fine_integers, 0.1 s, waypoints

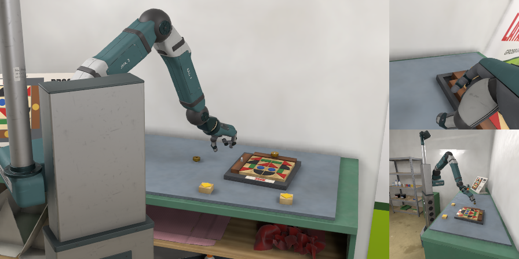R 239 -602 89, 38 -19 -90, -21 -97 12, 28, tips 15 17 124, 15 77 125, 6 44 74. Base. Camera -1351 439 821, 82 -47 -33, -50 -87 2
23890,-60247,8861,29026,-2724,6144,2772,1493,1746,12419,1490,7683,12534,650,4353,7388,0,0,0

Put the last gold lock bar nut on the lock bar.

27095,-58131,8870,30149,1637,2962,2770,1535,1750,12422,1501,7737,12561,651,4352,7330,1,0,1
